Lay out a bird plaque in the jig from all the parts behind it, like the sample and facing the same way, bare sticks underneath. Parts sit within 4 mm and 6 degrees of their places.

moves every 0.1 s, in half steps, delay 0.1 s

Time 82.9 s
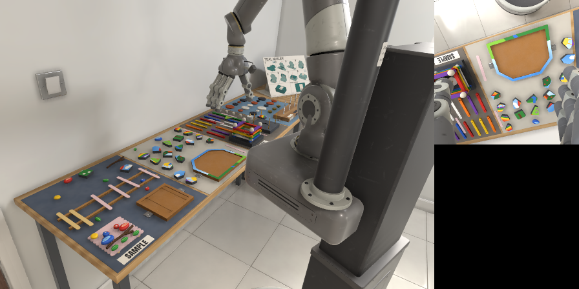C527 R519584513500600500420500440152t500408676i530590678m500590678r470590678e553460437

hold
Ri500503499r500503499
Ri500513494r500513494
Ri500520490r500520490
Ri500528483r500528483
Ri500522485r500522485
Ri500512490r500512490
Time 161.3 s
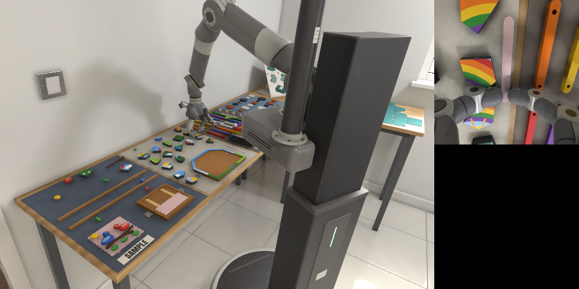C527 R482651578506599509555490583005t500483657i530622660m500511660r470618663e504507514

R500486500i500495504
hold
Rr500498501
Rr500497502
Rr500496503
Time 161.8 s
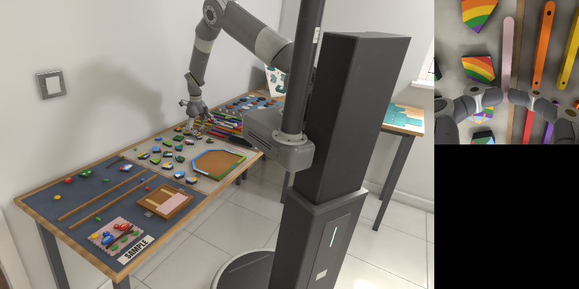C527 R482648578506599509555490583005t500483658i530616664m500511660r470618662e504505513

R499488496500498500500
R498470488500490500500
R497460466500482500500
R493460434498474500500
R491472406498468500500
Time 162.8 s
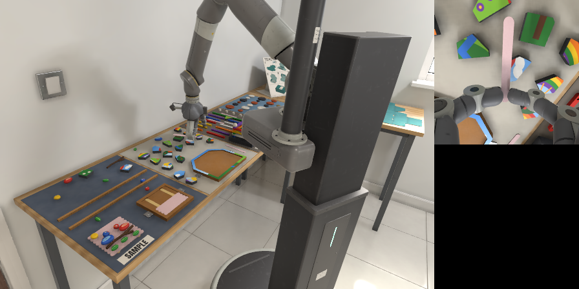C527 R478639542501600508512492599005t500483658i530616664m500511660r470615665e509486497

R488500385496464501500
R488500385496464501500
R489500384498462498500
R488500385498462498500
R487500383496464499500
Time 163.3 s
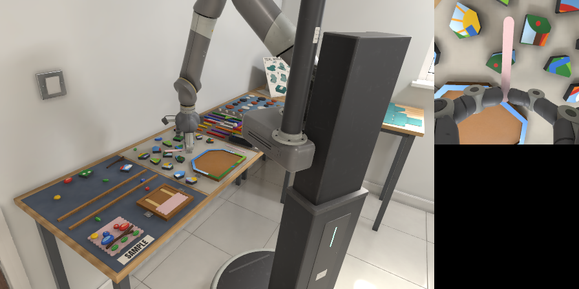C527 R475639509499600506475494597005t500483658i530616664m500511660r470615665e508480483

R489500384496464499500
R488500385496462499500
R488500385498462498500
R488500385498462498500
R487500383498462498500
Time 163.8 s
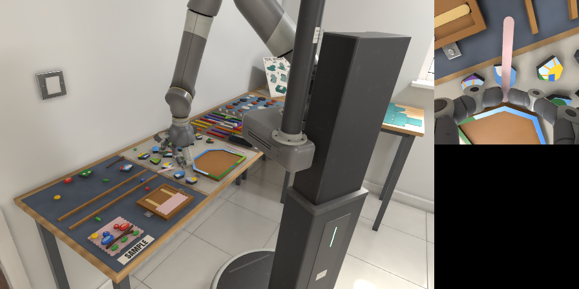C527 R472639476498600503442496581005t500483658i530616664m500511660r470615665e507478467

R488506388498464498500
R489514394498466498500
R492524414498470498500
R493534446498478498500
R498530474498486498500
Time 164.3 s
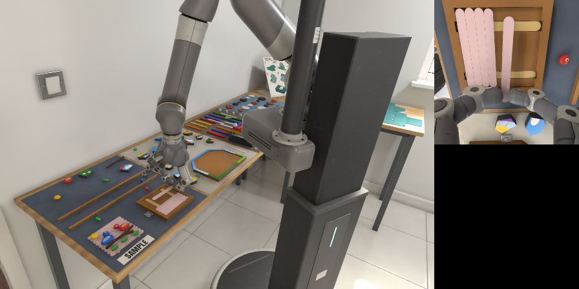C527 R469643448500600502419499559005t500483658i530616664m500511660r470615665e504480450

R499514492498494500500
hold
hold
hold
hold
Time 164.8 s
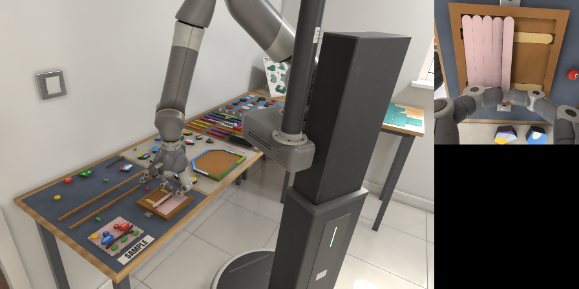C527 R469646446500600501416499555005t500483658i530616664m500511660r470615665e501484449

R500502500
R498506502m500499500r500501499
R498508502t500501499i500501499r500502499
R500508500
Rt500500499m500499500r500499500
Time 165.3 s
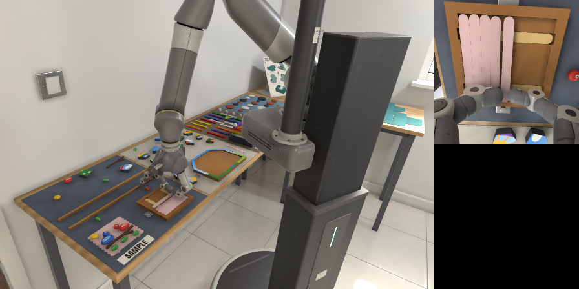C527 R468648447500600501417499555005t500484658i530616664m500512660r470617663e500485449

Rt500499500i500500501m500501499r500498501
Rt500497500m500502499
Rt500496501m500504500
Rt500497500i500503498m500505500r500504497
Ri500505495r500507495
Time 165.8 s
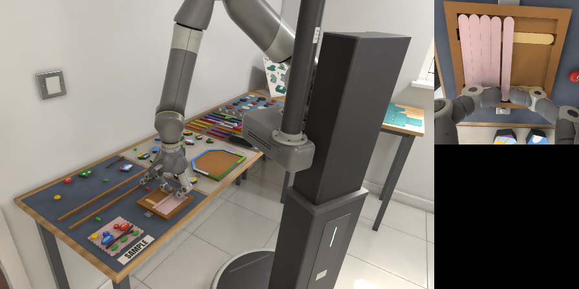C527 R468648446500600501417499555010t500481658i530617664m500514660r470615664e500485449

Ri500506495r500507494
R498500500i500505496r500505496
R491496495500500502500r500502498
R478492487i500504496r500505496
R460494476503500504500r500503497
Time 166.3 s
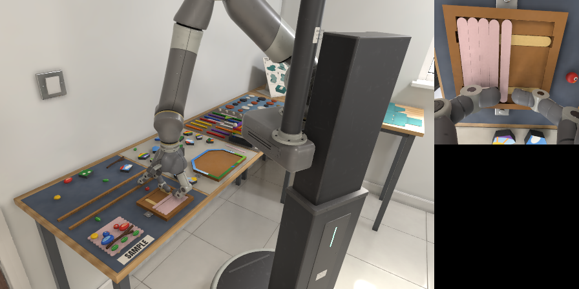C527 R467647446499600501417499555014t500480657i530622660m500517660r470622660e500485449

R449500472503500506500i500504497
R466506479i500503497
R489508496i500503497
R504506501
R506502497
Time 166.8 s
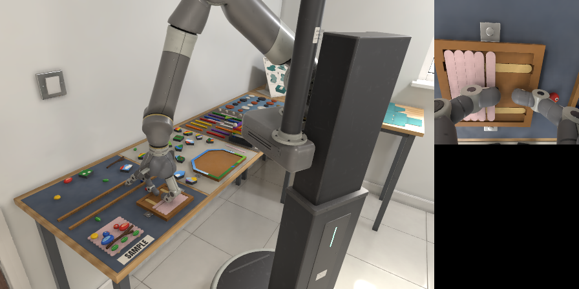C527 R459648441497600502417496555014t500480657i530624657m500517660r470625657e499488444

R507500495t500500501
R508500497
R506500497
R505500495t500500501
R504496497
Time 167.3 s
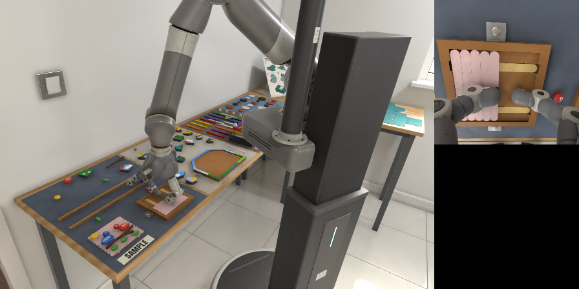C527 R460648440496600502417496555013t500481657i530624657m500517660r470625657e499487443

R502492500t500500501
R500486500
R500482500
R500488500
hold
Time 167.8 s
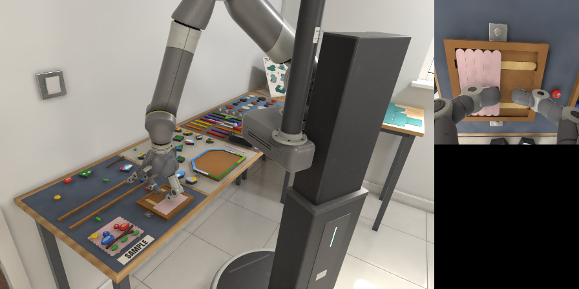C527 R461645440496600502417496555013t500480658i530624657m500517660r470625657e501485443

hold
R506480509500494500500
R516462522500488500500t500498499m500502500
R534462549500480500500
R549472575500474500500
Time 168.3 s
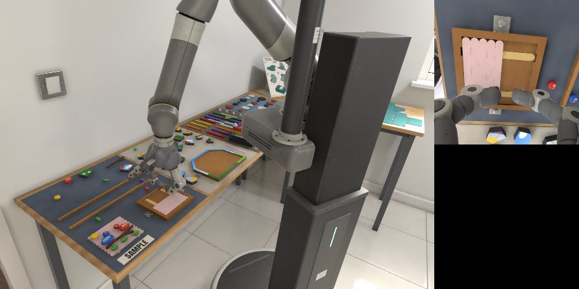C527 R463640443496600502413495549015t500480658i530624657m500518660r470625657e504481446

R557486592500472500500t500499500
R563496599500472500500
R565500599500470500500
R565500599500470500500
R567500599500470500500
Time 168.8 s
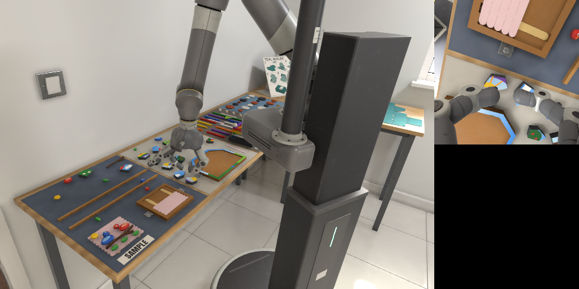C527 R480637470495600501403495523017t500479658i530624657m500519660r470625657e512474466

R567500599502470500500
R566500597502472500500
R568500592500472498500
R569500590500472498500e553498575
R571500590500472500500e555498564
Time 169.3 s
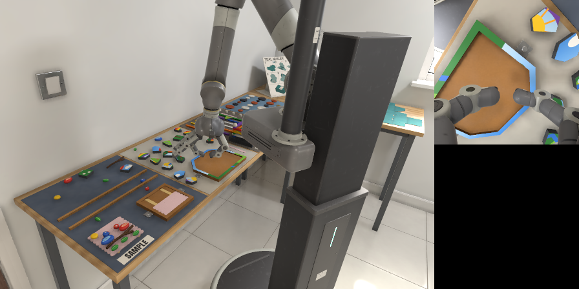C527 R498637496495600499400494493017t500479658i530624657m500519660r470625657e523472490

R574500585500472500500
R578498585502470500500
R586500581502470500500e569500554
R591500574500472500500e570500545
R590506569500472500500
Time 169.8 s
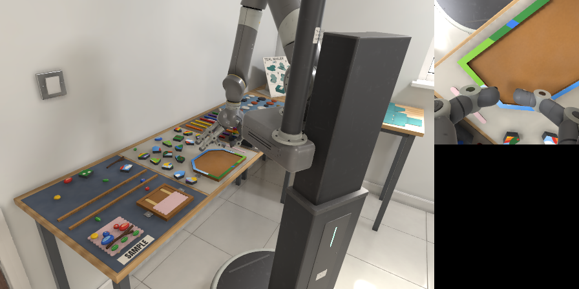C527 R520637519494600498406494466017t500479658i530624657m500519660r470625657e541471508

R590514567500470500500
R571526549500476500500
R541536530502482500500
R516528514502490498500
R505512503502496498500
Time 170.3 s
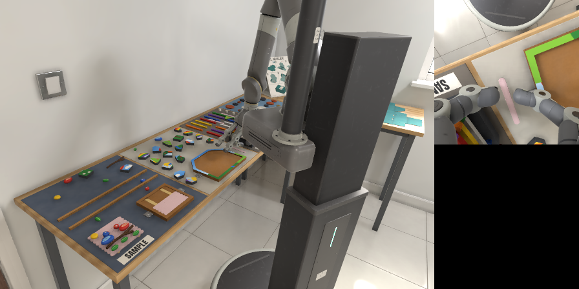C527 R538643533494600496416493446017t500479658i530624657m500519660r470625657e558477522

hold
hold
R498516502
R497532505
R499530504
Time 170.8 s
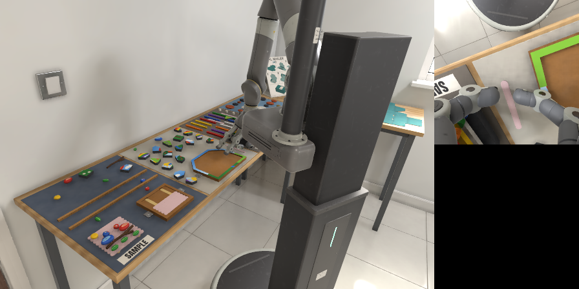C527 R539647533495600497416494446017t500479658i530624657m500519660r470625657e555479524

R500520500
R500512500
R498508500500500500500
hold
R500502500
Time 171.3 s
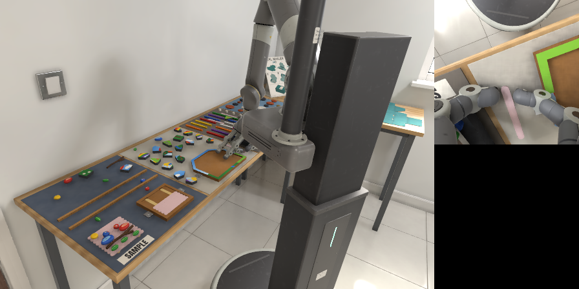C527 R538651534495600497416494446017t500479657i530624657m500519660r470625657e552484528

hold
Rt500504501m500496500
Rt500505501m500495500
hold
Rt500504500m500495500
Rt500503500m500495500
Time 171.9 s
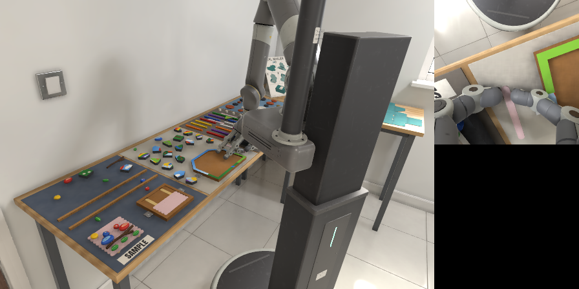C527 R538651534495600497416494446009t500483657i530624657m500515660r470625657e552484528

Rt500503500m500495500
Rt500499500m500499499
Ri500497502m500498498r500497503
Ri500495505r500495505
R500496500t500501500i500494505m500497499r500494505
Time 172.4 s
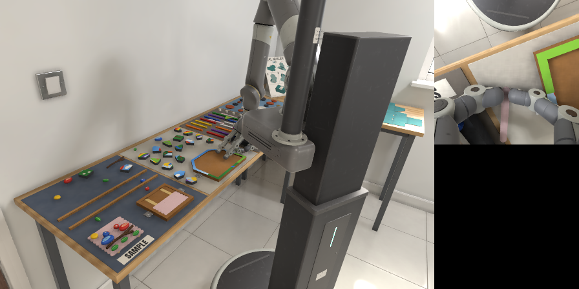C527 R538651534495600497416494446005t500484657i530624658m500512660r470624657e552484528

R500492500i500495504r500497502
R500488500i500496503m500498500
R500486500i500498502r500502498
R500490500i500498501
Rm500498499
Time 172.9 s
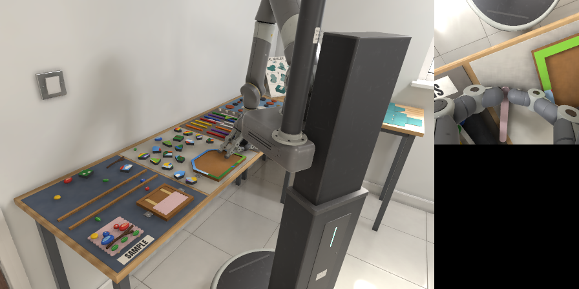C527 R538649534495600497416494445005t500484658i530617663m500512660r470615665e553482526

hold
hold
R497480496500504500500
R488460490500510500500
R463456470500516498500
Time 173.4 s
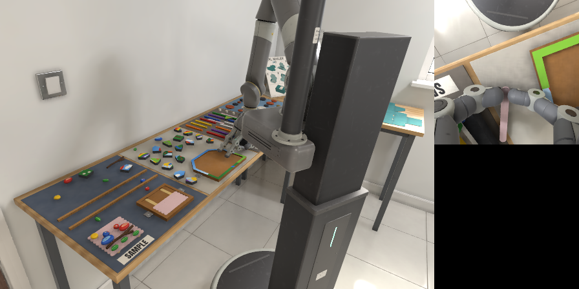C527 R538648533495600496416494446005t500484658i530615664m500512660r470614666e554480525

R437464449500522498500
R417480434500524498500
R411492425500526500500e420492446
R414498421500528500500e424496445
R418500420500528500500e428500443
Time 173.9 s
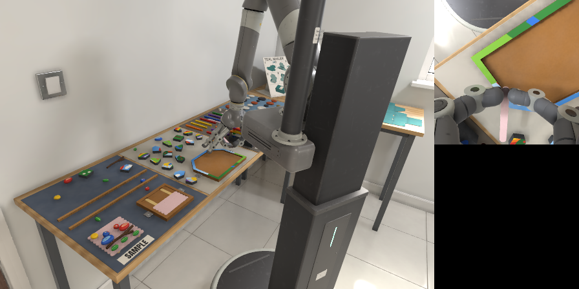C527 R523639521496600498407495463005t500484658i530615664m500512660r470614666e540473509

R422500417500526500500e431500438
R425500413500526500500e439502435
R429500410500526500500e447504434
R428500406500528500500
R430500406500528498500
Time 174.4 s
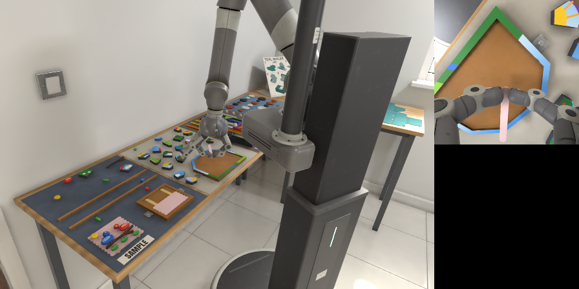C527 R499639495496600500401496491005t500484658i530615664m500512660r470614666e521473491

R432500404500528500500
R433500401498528500500
R433500401498528500500
R433500401500528500500
R433500399500528500500
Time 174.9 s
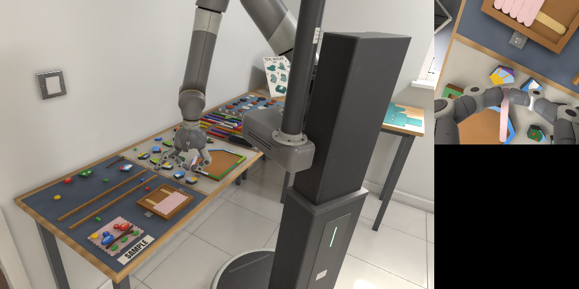C527 R480639468498600501402497519005t500484658i530615664m500512660r470614666e510475468

R433500401498526500500
R434500403498526500500
R434506405500526498500
R439516409500526500500
R455528432498522500500
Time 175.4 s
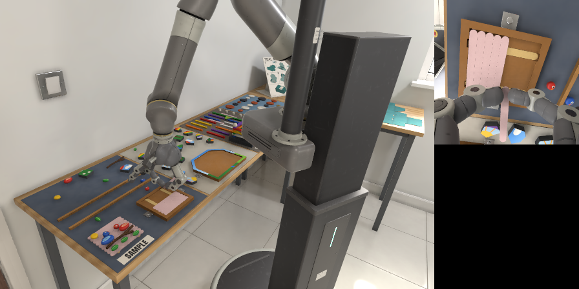C527 R463639443499600501409499542005t500484658i530615664m500512660r470614666e504481447

R474538462498516500500
R488530486498508502500
R497512494
hold
R502498502500500500500
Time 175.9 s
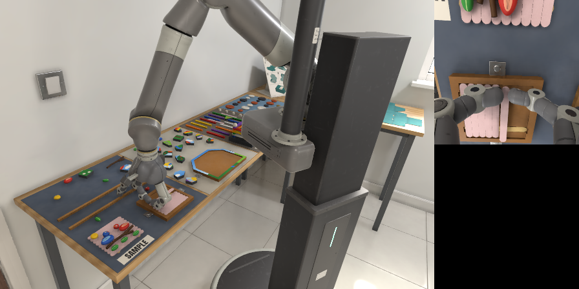C527 R454646429500600501417499555005t500484658i530615664m500512660r470614666e498489439

hold
hold
R500502502i500501500
R501506504r500506495
R500508502i500502499m500499499
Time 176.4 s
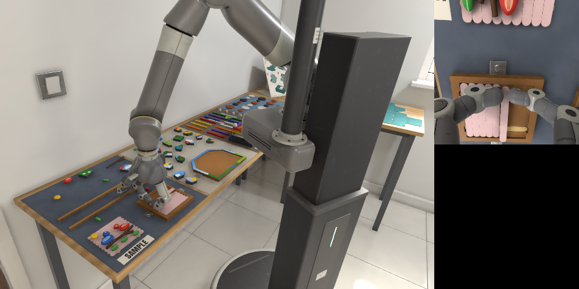C527 R454646430500600501417499555005t500484658i530616664m500512660r470614666e498489439

R500508500t500501500r500505496
Rm500499500r500502499
R500502500t500499500i500499500m500501500r500499501
Rt500498500m500502500
Rt500496500m500503500
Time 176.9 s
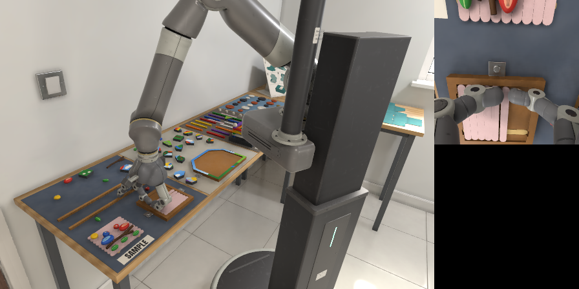C527 R454648430500600501417499555005t500484658i530617663m500512660r470617664e498491439

Rt500495500m500504500
hold
Rt500497500
Rt500498500
R502496510500500502500
